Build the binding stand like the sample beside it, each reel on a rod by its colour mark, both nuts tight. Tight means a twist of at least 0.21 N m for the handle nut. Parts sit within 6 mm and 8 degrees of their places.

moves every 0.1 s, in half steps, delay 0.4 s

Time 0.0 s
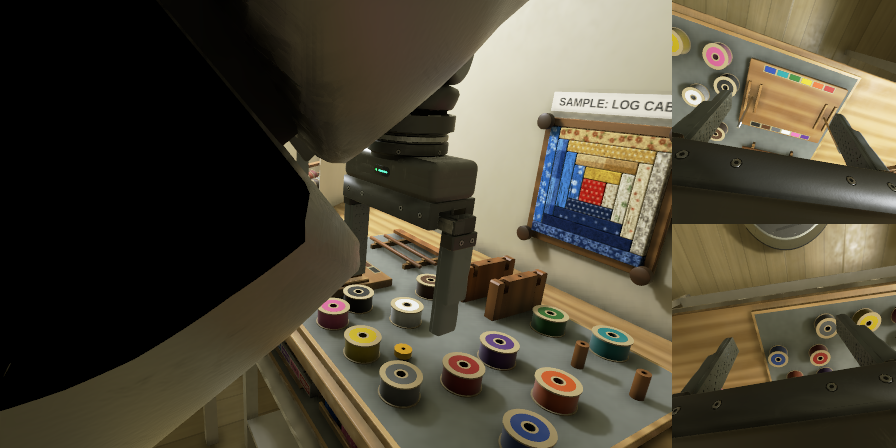C518 R511546334500600500446500584110e538452282 L475539443500600500447500584110e413460445

hold
R500496500 L500496500
R500486500e500486500 L500486500e500486500
R500472500e500472500 L500472500e500472500
R499460498e500460500 L499458498e500460500
R499450498e499454496 L499450498e499454498
R500446500e496450495 L500446500e499450496
R500450500e497454499 L500450500e499454498
R500456500e500458500 L500456500e500456500
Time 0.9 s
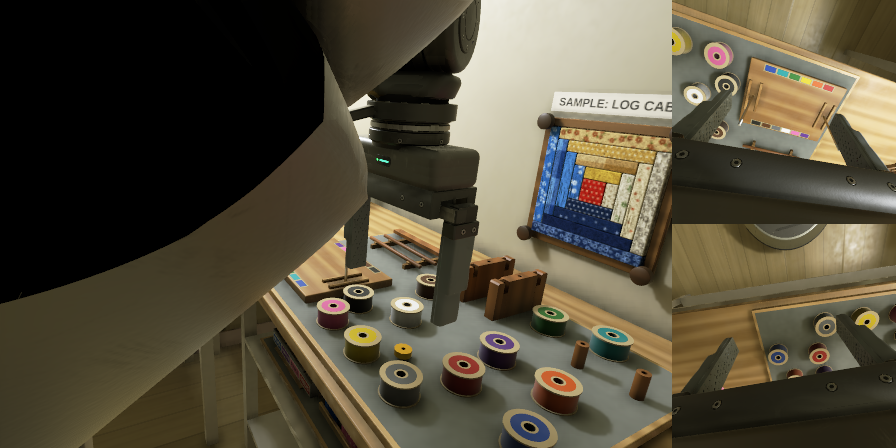C518 R511544334500600500446500584110e538450282 L475536443500600500447500584110e413457445

R500458500e500458500 L500458500e500456500
R500460500e501458502 L500460500e500458500
R500460500e501458502 L499460498e501460502
R500456500e500456500 L499456498e500456500
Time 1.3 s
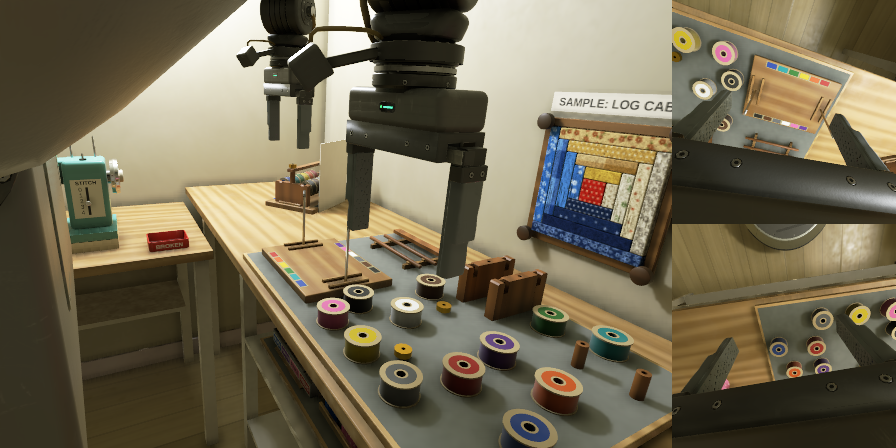C518 R511532334500600500446500584110e537438281 L475525443500600500447500584110e413445445

R500456500e500456500 L500456500e500456500
R499456498e500456500 L500456500e500456500
R499456498e500456500 L500456500e500456500
R500458500e502458499 L500458500e500458500
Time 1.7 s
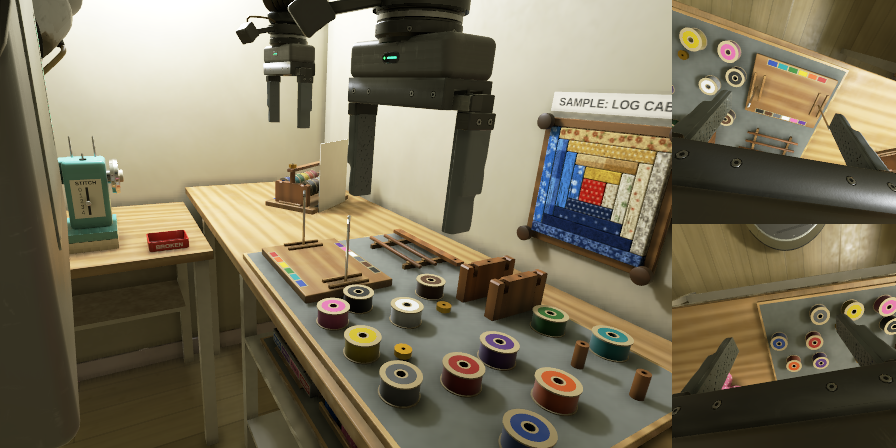C518 R511525334500600500446500584110e537431281 L475517443500600500447500584110e413439445

R500460500e501460502 L500460500e501460502
R500468500e504464505 L500468500e501464504
R500482500e504474505 L500482500e501476504
R500494500e503490503 L500494500
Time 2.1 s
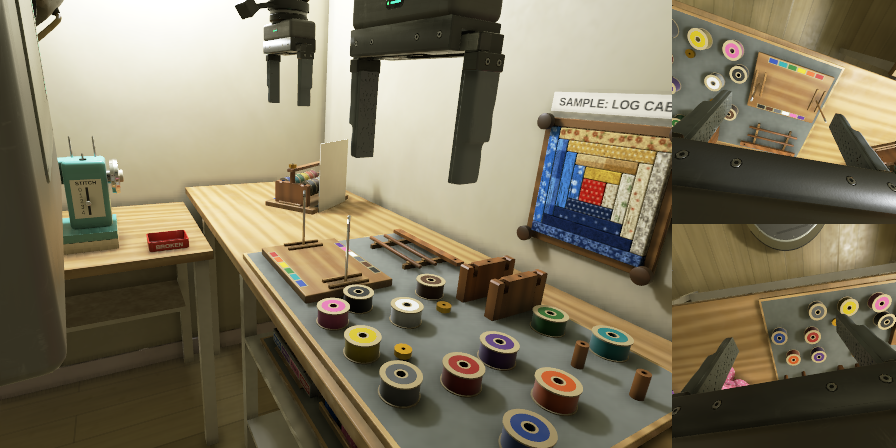C518 R511516334500600500446500584110e537422281 L475508443500600500447500584110e413430445

hold
L500498500
hold
hold
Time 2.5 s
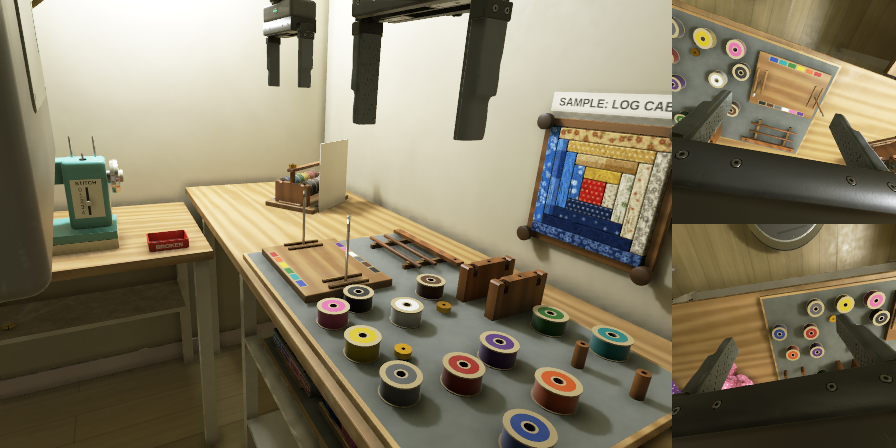C518 R511509334500600500446500584110e538415282 L475502443500600500447500584110e414422445

hold
B500500504
B500500511
B500500521
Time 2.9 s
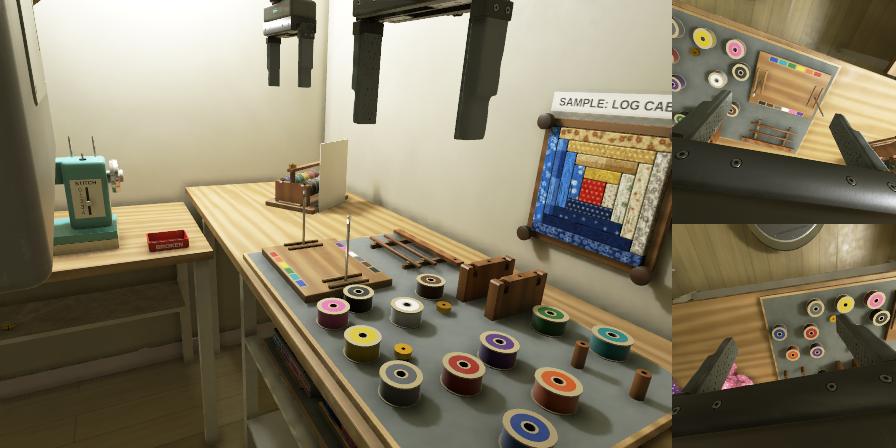C518 R511509334500600500446500584110e538415282 L475502443500600500447500584110e414422445

L496500501 B500500530
B500500538
B500500546
B500500553
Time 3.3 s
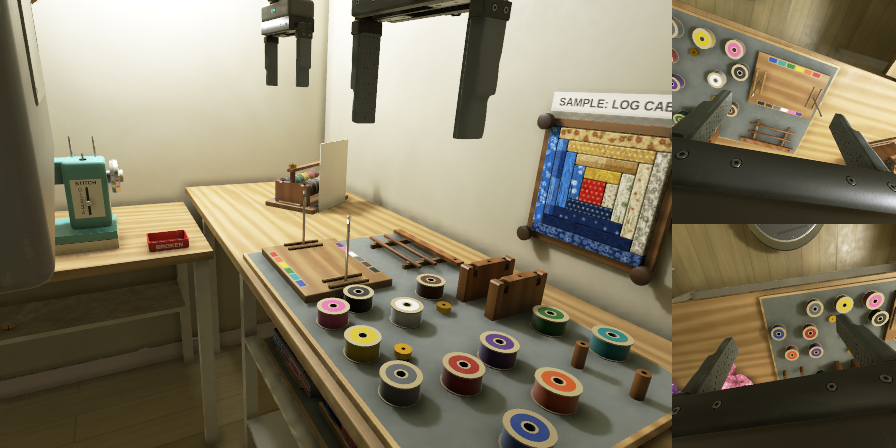C518 R511509335500600500445500583110e538415285 L472502444500600500445500583110e409422445

R498500501 L498498501 B500500561
B500500566
B500500571
R498498501 B500500575
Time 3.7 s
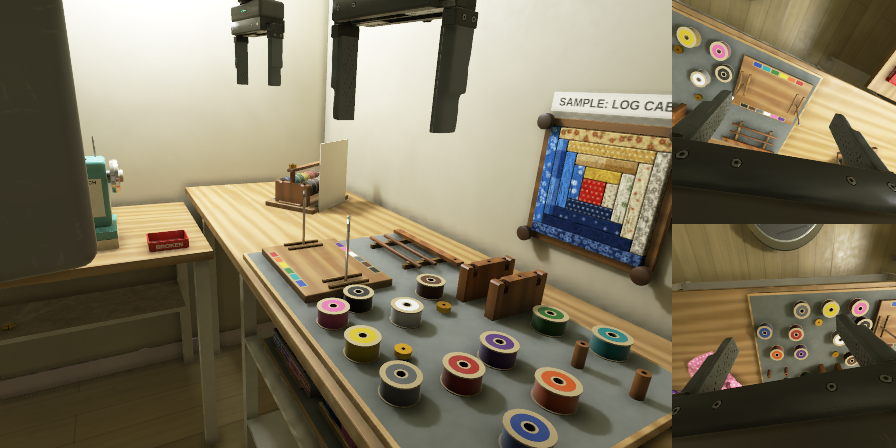C518 R506509346500600500435500576110e540415301 L455502449500600500435500576110e391422443

L497500499 B500500579
B500500582
B500500584
B500500585
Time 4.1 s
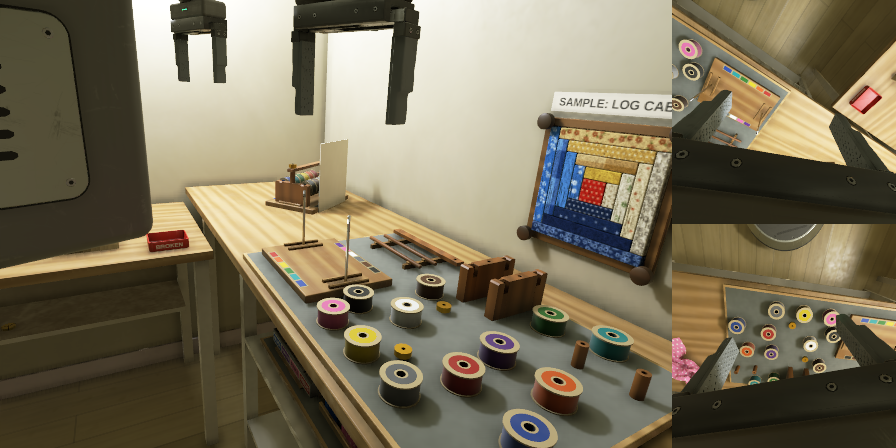C518 R497509360500600500423500564110e539415319 L429502453500600500423500564110e370422437

B500500584
B500500583
B500500582
B500500577
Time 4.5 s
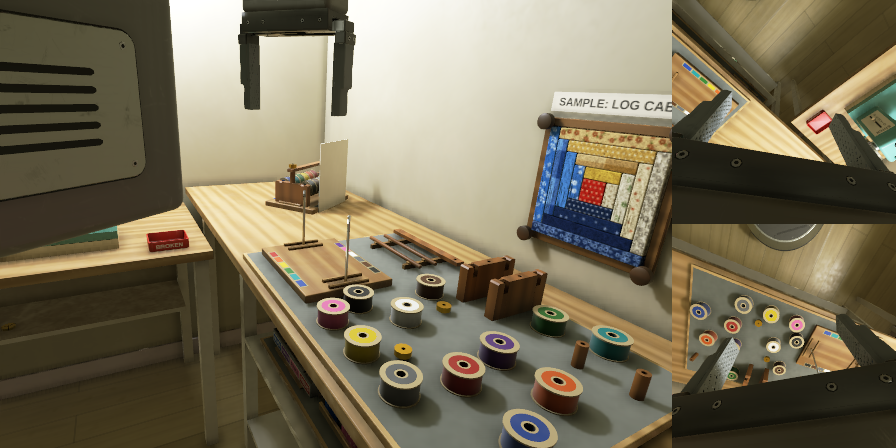C518 R482509378500600500410500544110e532415348 L393502451500600500410500544110e340422421

B500500574
B500500568
B500500562
B500500557
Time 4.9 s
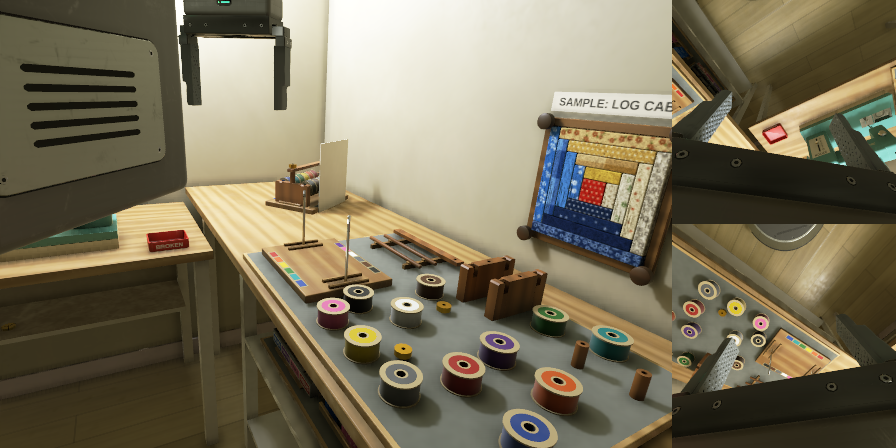C518 R462509391500600500402500521110e518415373 L358502441500600500402500521110e313422399

B500500550
L503500501 B500500541
B500500533
B500500525
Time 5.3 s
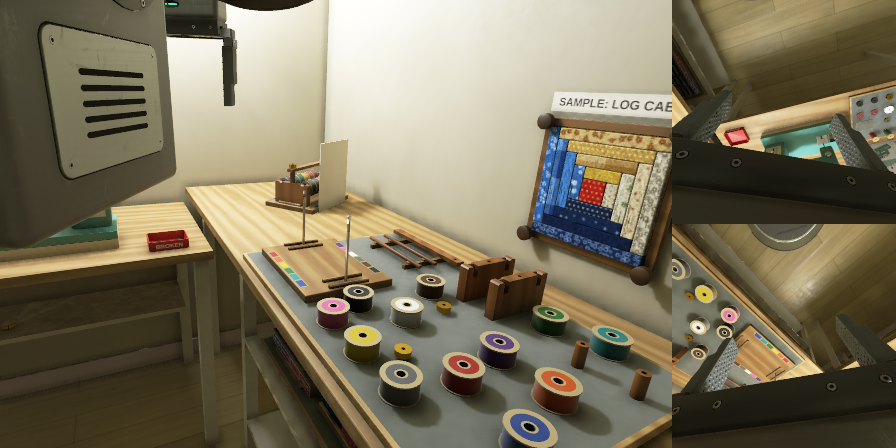C518 R443509397500600500400500501110e501415392 L331502425500600500400500501110e296422375

R504500501 L504498501 B500500516
L505498503 B500500507
B504500501
B512500499
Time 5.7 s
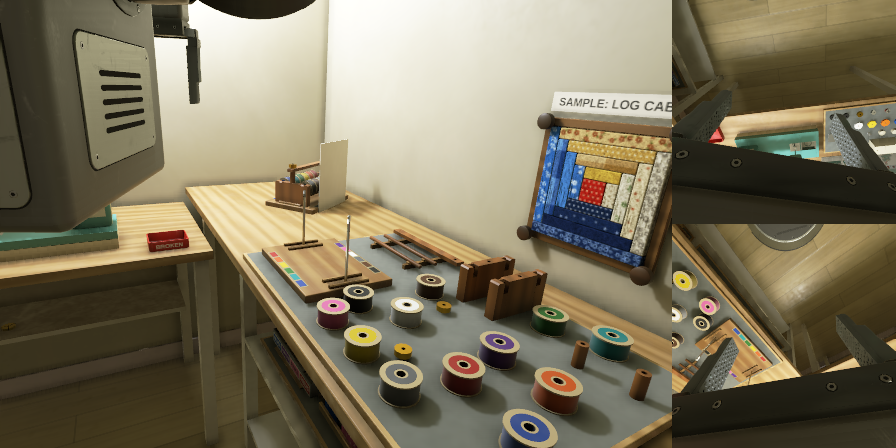C518 R431509399500600500401500488110e489415402 L316502413500600500401500488110e288422359

B521500499
B530500499
B539500499
B547500499
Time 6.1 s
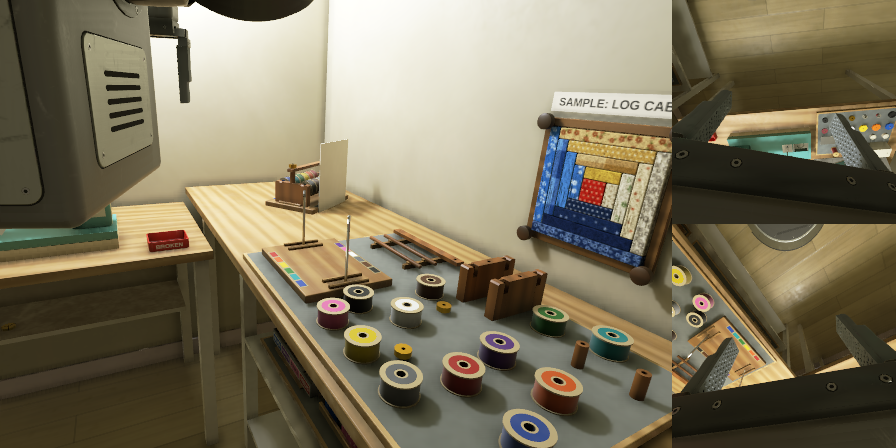C518 R428509400500600500401500485110e486415404 L314501411500600500401500485110e287422356

L499502504 B553500500
B558500500
B563500499
B567500499
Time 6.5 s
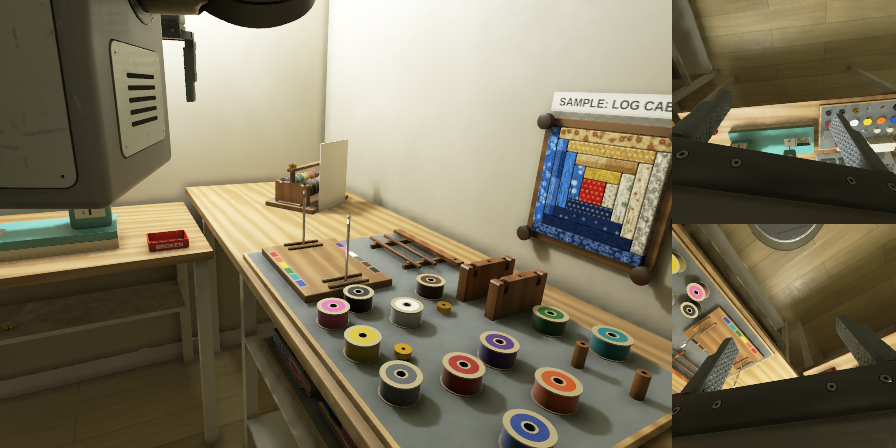C518 R427509411500600500401500485110e485415416 L312501422500600500401500485110e285422368

B570500499
B571500499
B571500499
B570500499
